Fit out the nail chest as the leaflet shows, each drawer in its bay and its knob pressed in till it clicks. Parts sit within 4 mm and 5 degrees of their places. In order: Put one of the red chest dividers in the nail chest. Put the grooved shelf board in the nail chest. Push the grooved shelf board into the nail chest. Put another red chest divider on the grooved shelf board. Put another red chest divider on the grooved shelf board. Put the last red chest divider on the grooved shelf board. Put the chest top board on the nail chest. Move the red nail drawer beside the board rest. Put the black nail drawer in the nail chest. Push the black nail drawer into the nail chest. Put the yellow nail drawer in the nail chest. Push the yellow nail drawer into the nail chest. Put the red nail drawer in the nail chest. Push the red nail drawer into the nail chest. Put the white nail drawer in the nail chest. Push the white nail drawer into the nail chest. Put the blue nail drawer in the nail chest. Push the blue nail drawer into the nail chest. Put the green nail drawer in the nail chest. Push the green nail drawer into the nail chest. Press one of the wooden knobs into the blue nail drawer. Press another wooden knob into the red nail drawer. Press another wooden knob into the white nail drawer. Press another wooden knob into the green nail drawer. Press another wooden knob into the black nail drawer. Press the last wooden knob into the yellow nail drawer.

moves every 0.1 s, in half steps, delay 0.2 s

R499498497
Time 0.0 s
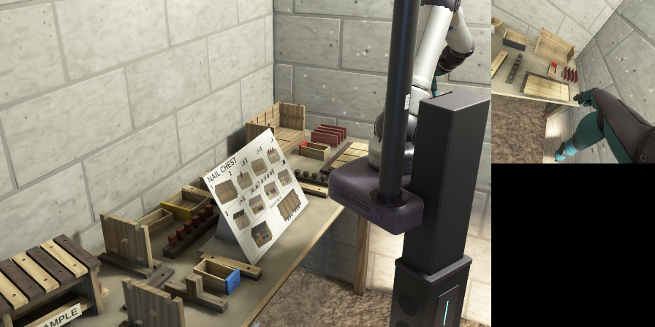C526 R654654688500600500445500584096t515488623i521606624m504606625r487607622l472604602e628558605

hold
Ri501500500r500489501l500498501
Ri502500500m501500500r500458494l502476507
Ri502500500m502500500r502437467l506446496
Rm502500500r503450448l507440468
Rl505462455
Rl501489465
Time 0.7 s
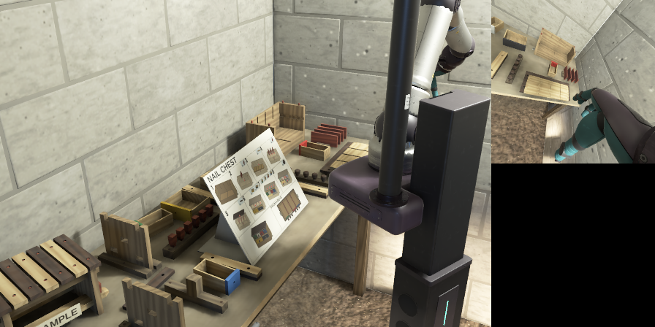C526 R654654688500600500445500584096t515488623i523605624m505606625r488561613l474576609e628558605

Rl500500486
Rt500501500i500499500m500499500r500501495l500501494
R484504498500504500500t500512501i500485501m500488500
R460512497501510503500
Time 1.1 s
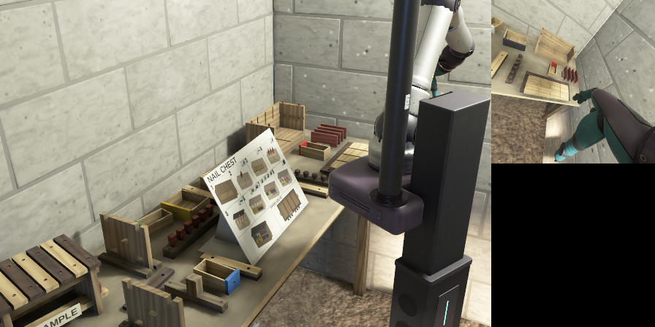C526 R654654688500600500445500584096t515488623i523606624m506606625r490539571l478538563e628558605

R428522498500520504500t500514501i501487500m500488500
R400530498500528504500t500512500i501489500m500488500
R376536499502534507500t500513500i500488500m500488500
R359542499502538507500t500512500i500488500m500488500
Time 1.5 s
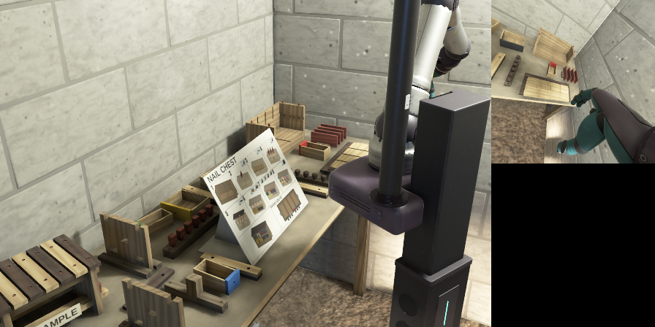C526 R649656689499600500449499586076t515501624i523590625m506594625r490540566l479539560e625557604

R351546498502542507500t500511500i500488500m500488500
R347548496502542507500t500510500i500488500m500488500
R349546497501542509500t500509500i500489500m500488500
R355544497501540509500t500510500i500495500m500490500
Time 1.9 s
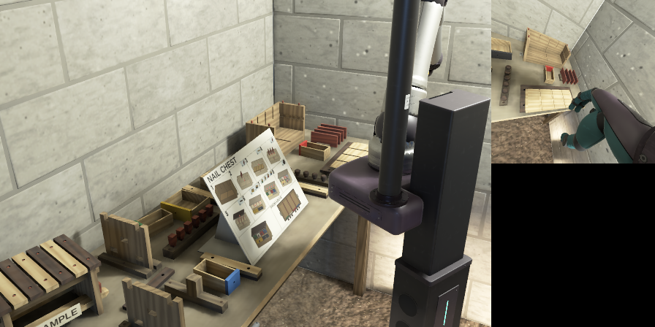C526 R628662689495600501468497595046t515516624i524575625m506578625r490540566l479539560e618553602

R372542498502536507500t500508500i500496500m500495500
R397534494500530504500t500504500m500497500
R423524494499524504500t500501499m500498499
R437516497500518504500t500506498i499496499m500495498r500500498l500501498
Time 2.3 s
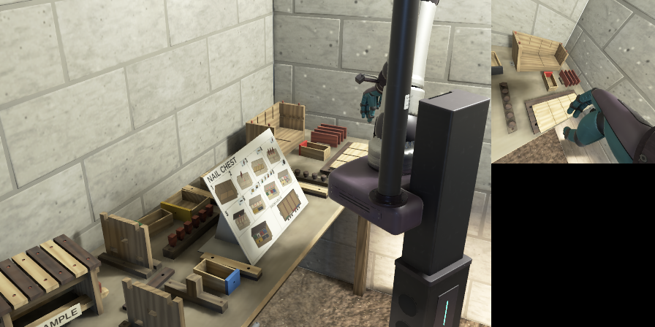C526 R603670690491600504490495599023t515527625i524565626m506566626r490540566l479539560e615553603

R439514498500516504500t500501500i500501500m500499500r500500499l500501500
R434518500503518503500i500501500
R418522501502522505500r500500501e508534550
R406528500502526505500e494540564
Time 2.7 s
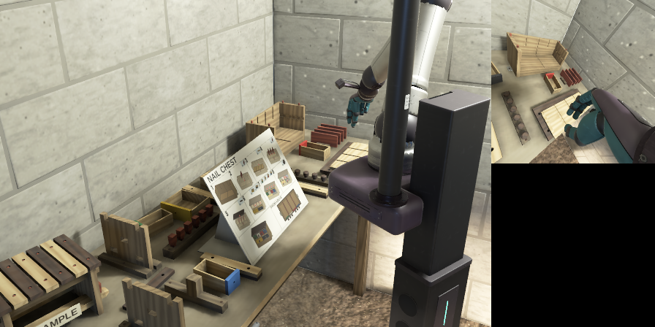C526 R591674689489599504502496600015t515531623i523562625m506562624r490540565l478539559e623557606

R410526499500524504500e484536563
R428522498500520504500
R457512496
hold
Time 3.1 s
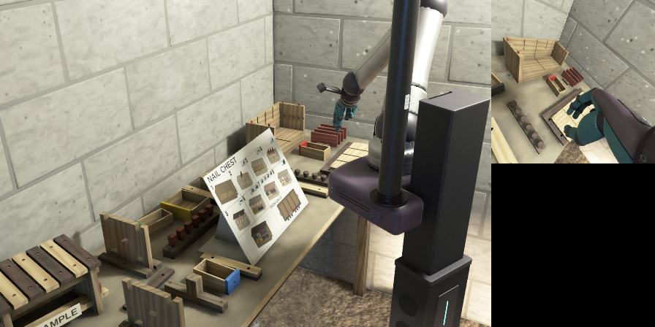C526 R578678690487599507515495599019t515529624i524564625m506563625r490540566l478540560e623563615

hold
hold
R501500498
hold
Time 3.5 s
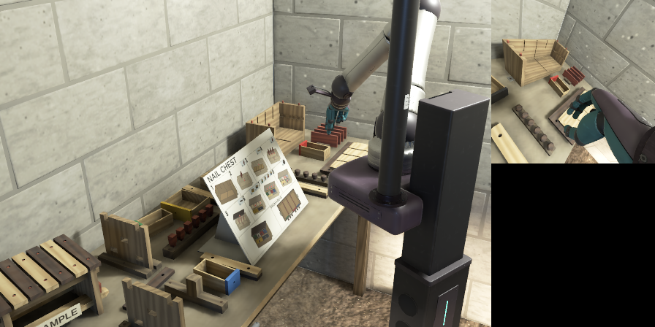C526 R572679690487599507520495598019t515529624i524564625m506563625r490540566l478540560e621565619

B502497500
B507491500
B514482500
B521473500
B527465500
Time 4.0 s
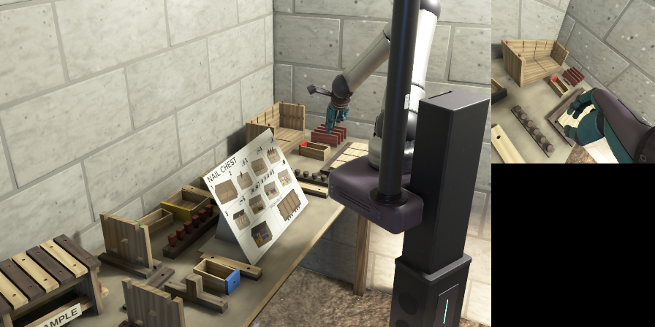C526 R572679691487599508520495598019t515529624i524564625m506563625r490540566l478540560e622565621

B533458500
B537453500
B539449500
B541447500
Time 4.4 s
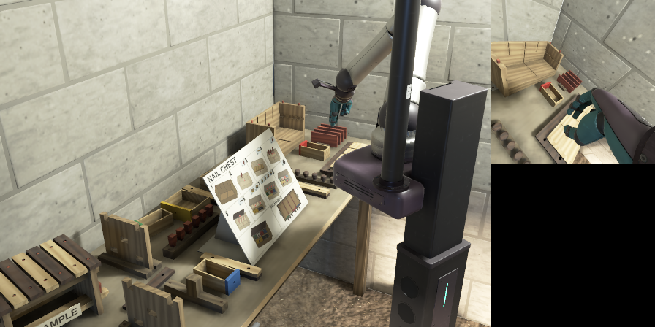C526 R579679711487599508520495598019t515529624i524564625m506563625r490540566l478540560e628565637

B542446500
B542446500
B540448500
B538451500
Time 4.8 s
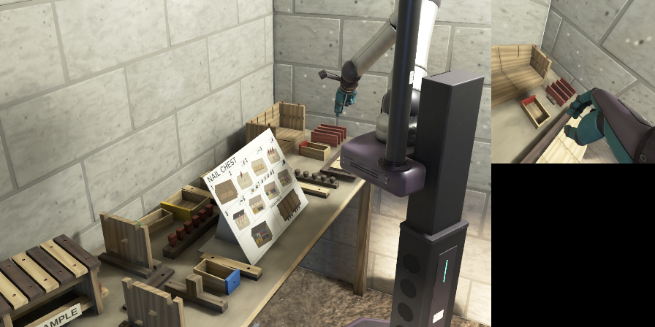C526 R589679738487599507520495598019t515529624i524564625m506563625r490540566l478540560e637565664

B534456500
B530462500
B524469500
B518476500
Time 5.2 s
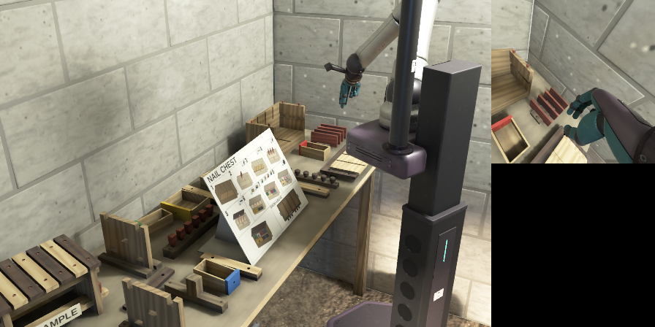C526 R597680760486599507520496598019t515529624i524564625m506563625r490540566l478540560e646565689

B512484500
hold
hold
hold
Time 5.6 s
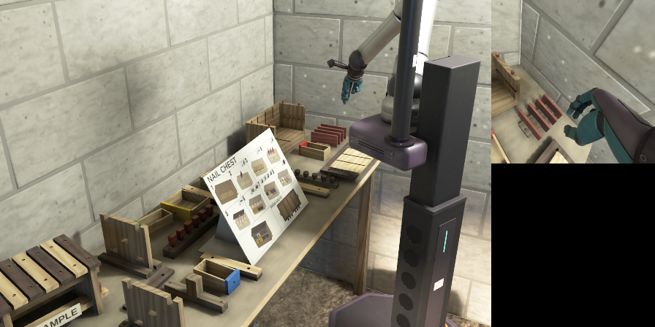C526 R601679773486599507520496598019t515529624i524564625m506563625r490540566l478540560e650565702

hold
hold
hold
hold
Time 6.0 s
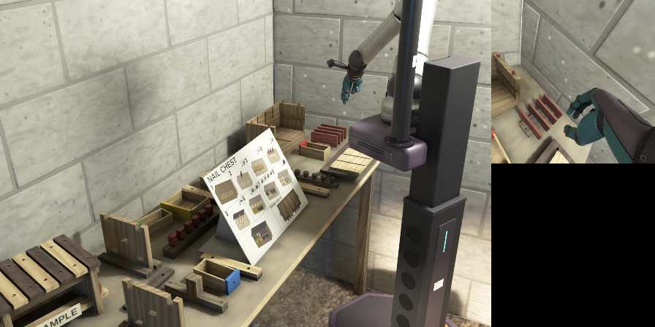C526 R601679773487599507520495598019t515529624i524564625m506563625r490540566l478540560e650565702

hold
R494518510502508501500
R488542525501516503500
R478572545503526503500
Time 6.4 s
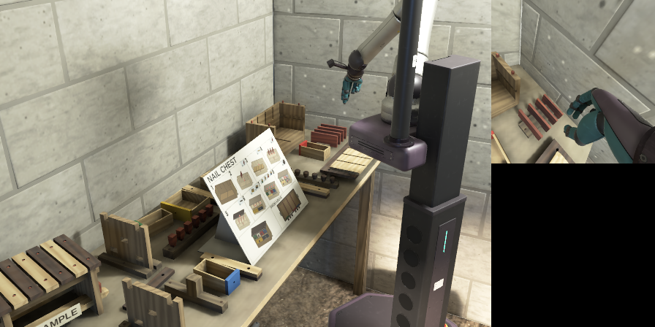C526 R601679773486599507520495598019t515529624i524564625m506563625r490540566l478540560e650565702

R473590558505534504500
R469598563507538505500e467610601
R470598561507536505500
R475584553505532504500
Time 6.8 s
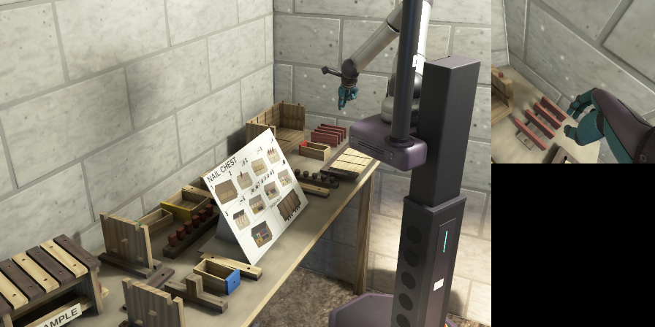C526 R598691781486598511534495594019t515529624i524564625m506563625r490540566l478540560e648574713

R480566540505526504500
R489540524
hold
hold
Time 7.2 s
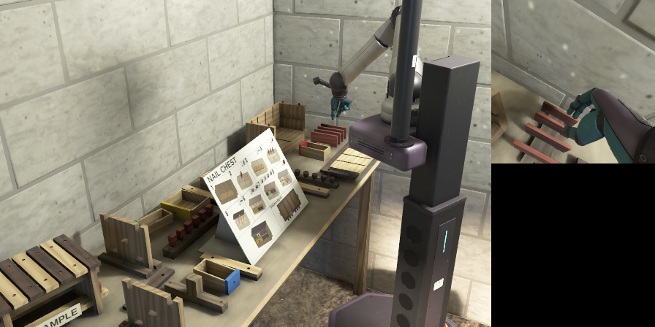C526 R593704790486598516550493586019t515529624i524564625m506563625r490540566l478540560e642590726

R500500500
hold
hold
R504518519
R509538538
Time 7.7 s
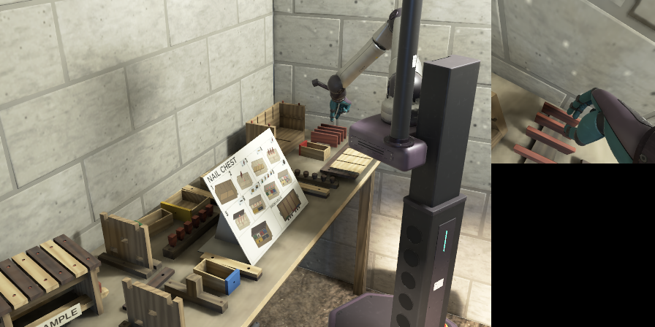C526 R593706791486598517552493585019t515529624i524564625m506563625r490540566l478540560e641593728

R513558554
R512564556
R509564542500500500500e495564524
R506556524e497558520
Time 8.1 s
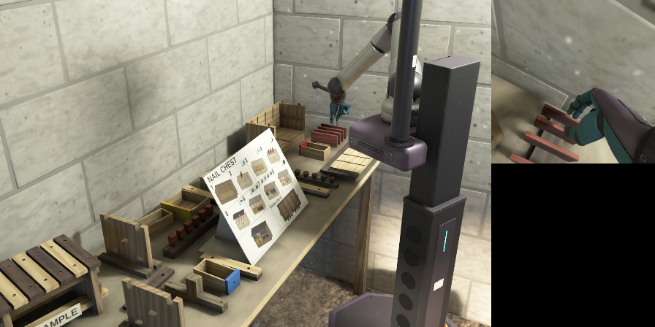C526 R594710795486598517552493585019t515529624i524564625m506563625r490540566l478540560e640598730

R505538508
R502520501
R501506498
Rt500505500i500495500m500495500
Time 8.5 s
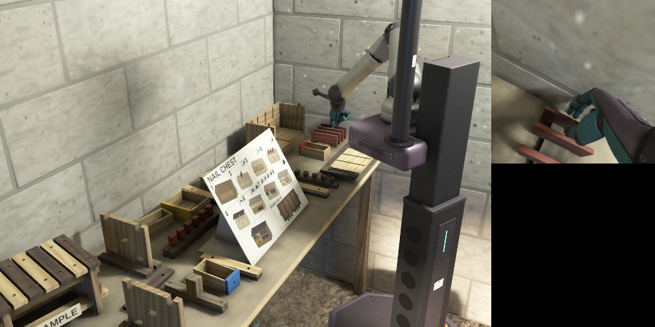C526 R595720801486598516552493585019t515529624i524564625m506563625r490540566l478540560e640607733

hold
Rt500505500i500495500m500495500
Rt500505500i500495500m500495500
Rt500504500i500495500m500495500
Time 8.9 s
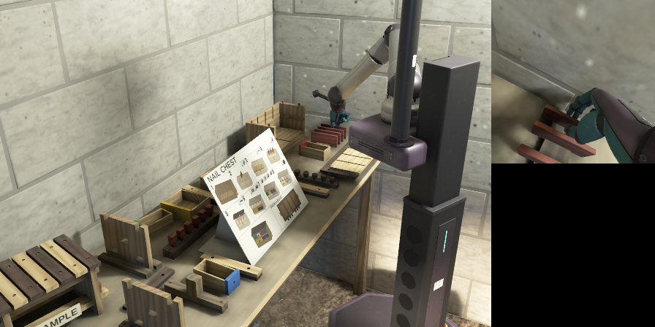C526 R595721801486598517552493585012t515533624i524560625m506560625r490540566l478540560e640608733

Rt500505500i500495500m500495500
Rt500503499i500499499m500499499
Rt501507497i499498498m500498498r500500498l501500498
Rt501510496i499496498m500496497r500500497
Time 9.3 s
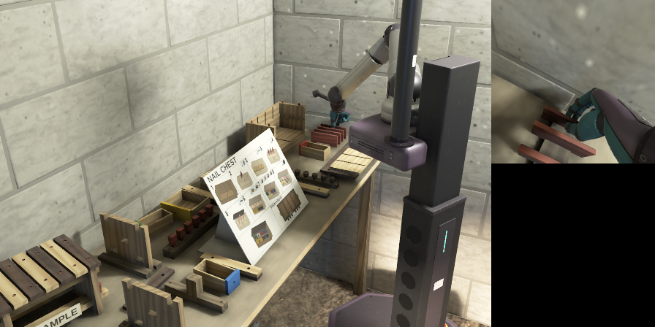C526 R595721801486598517552493585005t515535625i524556626m506556626r490540566l478540560e640608733

Rr500500497l501500497
Rr500500497
Rr500500497l500500498
Rr500500497l500500498
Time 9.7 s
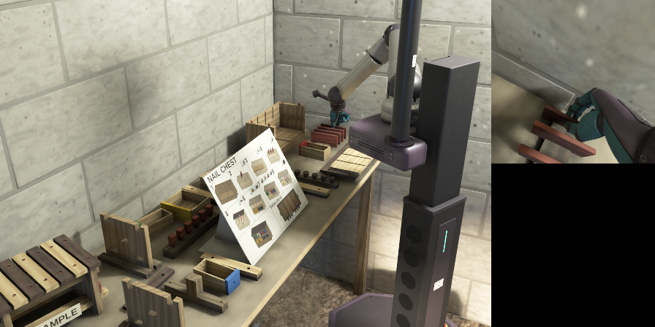C526 R595721801486598517552493585004t515537624i524556625m506556625r490540563l479540558e640608733

hold
Rr500500497l500501498
hold
Rr500501498l500501498
R501496496
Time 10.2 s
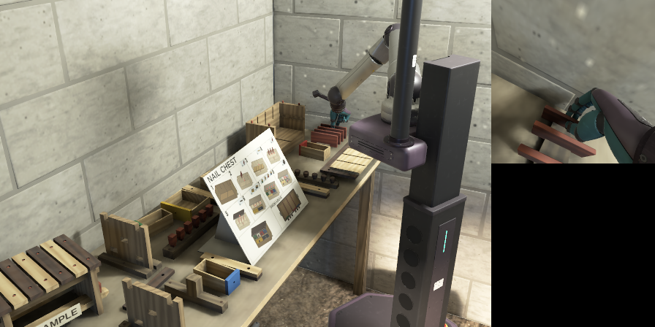C526 R595721801486598517552493585004t515537624i524556625m506556625r490540559l479540554e640608733

Rr499501499l500501498
hold
Rt501508498r500501499
hold
hold
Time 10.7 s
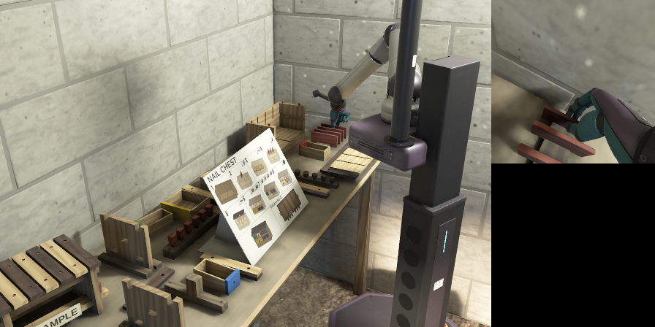C526 R596721801486598517552493585004t515537624i524556625m506556625r490541557l478542552e640607733

R499474497t501513496i498494498m499494498r499501499
R498446495t502517494i498492497m499492496
R492412486
R481398471501500498500t502517494i498491497m500491496r500501500
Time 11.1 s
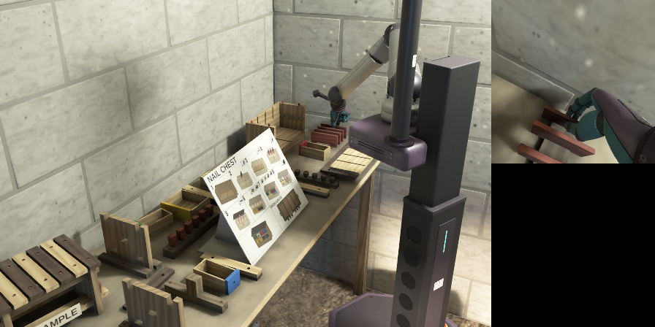C526 R595720801486598516552493585003t515537624i524556625m506556625r490542556l478542551e640607733

R456414438503500497500e484432475
R430446404506500496500e465452484
R411476380508500497500e446476494
R406492371508500495500e431488501
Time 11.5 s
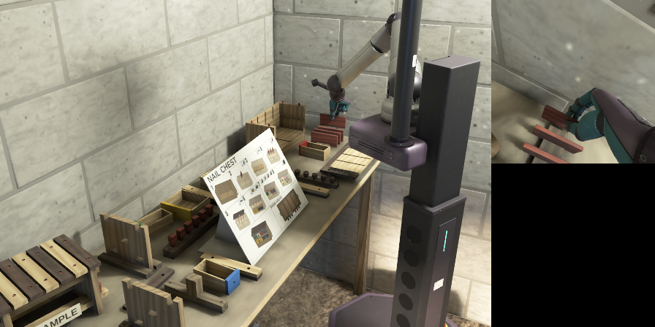C526 R594708799486598517552493585003t515537624i523555625m506555625r490543556l478542551e639595729

R403498368508500495500e419500505
R405500369508500495500
R410502377508500497500
R421502388506500496500
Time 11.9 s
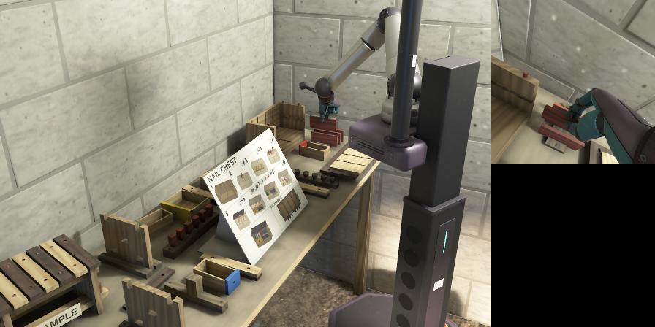C526 R578703778489597522552487585003t515537624i523555626m507555625r490543556l478542551e630592729

R435502408506500496500
R450500429
R470500456e466514500
hold
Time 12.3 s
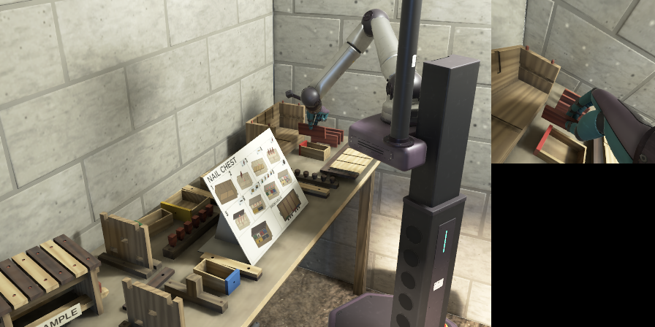C526 R564704760491596526551482584003t515537624i523555626m507555625r490543556l478542551e615594729

hold
hold
hold
hold
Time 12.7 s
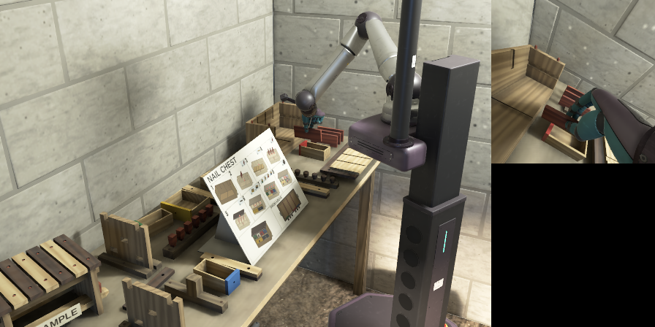C526 R560704755492596527551481584003t515537624i523555626m507555625r490543556l478542551e611596729

hold
hold
R502498501
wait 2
R483502515494500504500
R460506532486498509500
R433510551477498515500
R417512564471496519500
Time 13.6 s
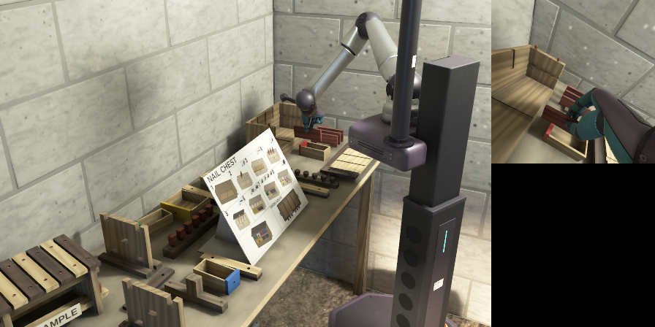C526 R560704755492596526551482584003t515537624i523555626m507555625r490543556l478542551e611596729

R409512570468496522500e507546520
R409512570470496523500e505554521
R421512560475496520500
R438514549482496514500
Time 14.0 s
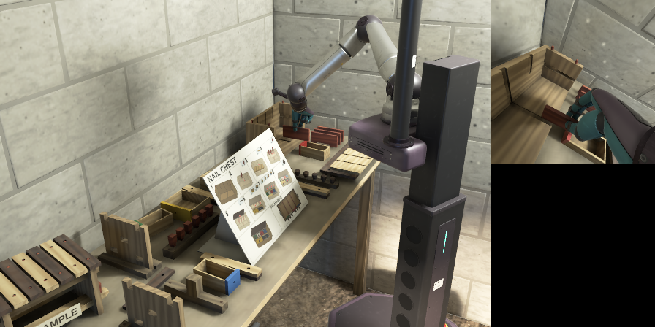C526 R547706764483598512551499586003t515537624i523555626m507555625r490543556l478542551e612600731

R457514535
R471516525
R486514518
R496510516
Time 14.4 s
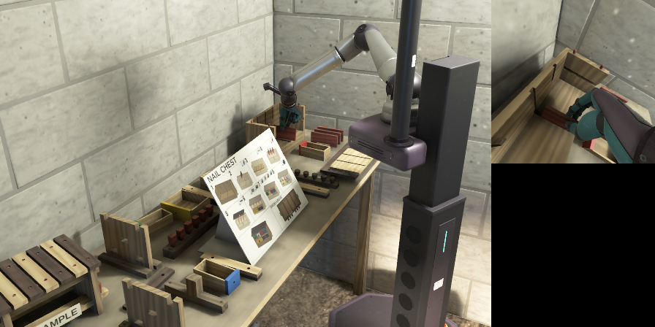C526 R536709773474597499549514586003t515537624i523555626m507555625r490543556l478542551e611608733

R493504506510500495500
R488502493519500490500
R484500487524500488500
R485500488522500487500
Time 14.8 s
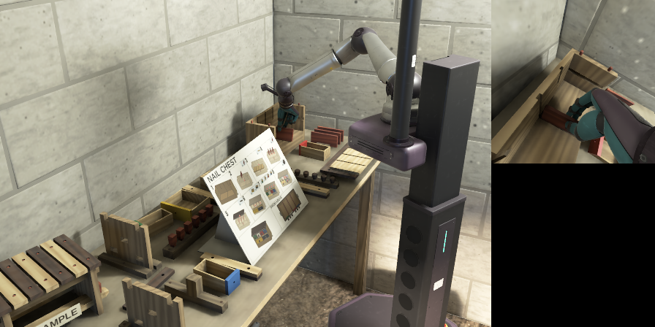C526 R534711776474597500549513586003t516537624i523555626m507555625r490543556l478542551e609610734

R489498489520500488500
R491498490516500491500
R491498490516500491500
R491498490516500493500
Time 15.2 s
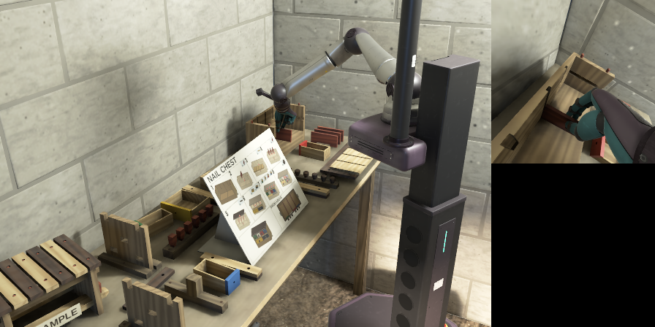C526 R532711774481598511549500587003t515537624i523556626m507555625r490543556l478542551e601610732

R491498490516500493500
R491498490516500493500
R491500490514500492500
R495500492512500492500
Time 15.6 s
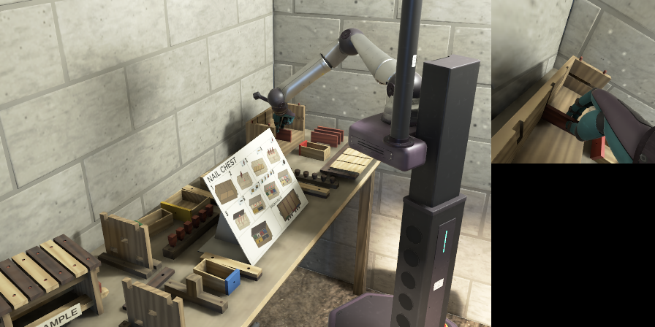C526 R531711773486597520549490586003t515537624i523556626m507555625r490543556l478542551e596610730

R499500497500500500500
R500498504488500508500
R502498511478500513500
R503496514475500514500
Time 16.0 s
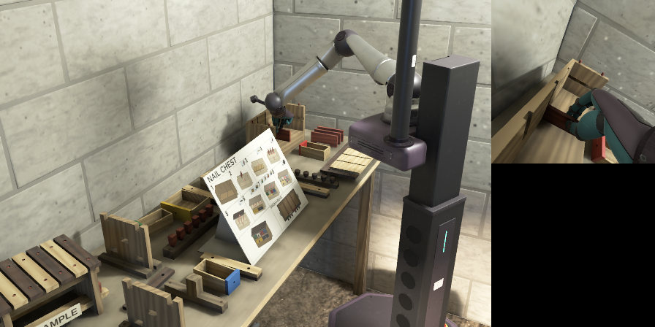C526 R530711773490596526549482586002t515538624i523557626m507556626r490543556l478542551e592611729

R499496513486500509500
R495498507497500503500t502512496i499494498m499493497
R492498503t501505498i500499499m500498499
Rt501500500i500502500m500502500
